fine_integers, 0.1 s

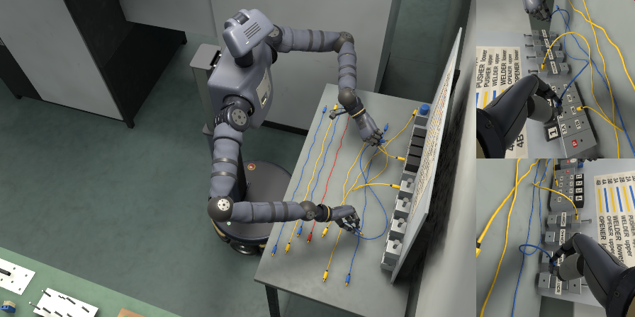R 578 -368 99, 68 -25 -69, 46 88 13, 2, tips 15 35 124, 16 59 126, 7 45 63, -10 43 56, -22 42 51. L 589 7 159, 69 19 -70, -27 96 0, 2, tips 15 -36 124, 16 -60 125, 7 -44 65, -10 -43 57, -22 -41 52. Base. Camera 582 -1163 1689, -27 50 -82, 94 34 -11
57783,-36786,9928,6134,22510,-914,155,1501,3541,12427,1559,5901,12590,652,4491,6317,-1000,4275,5631,-2153,4164,5114,58871,709,15950,-3216,23263,1350,174,1513,-3567,12403,1572,-6031,12546,677,-4450,6478,-969,-4252,5720,-2151,-4103,5191,0,0,0

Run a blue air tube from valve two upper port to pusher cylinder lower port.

58672,-32633,9717,4751,22850,-40,0,1602,4395,12177,1666,5028,12294,646,4488,6350,-1014,4313,5656,-2157,4146,5160,59570,1455,15757,-2143,23407,933,0,1603,-4205,12211,1665,-5392,12406,672,-4459,6457,-975,-4258,5720,-2168,-4157,5157,5,0,0
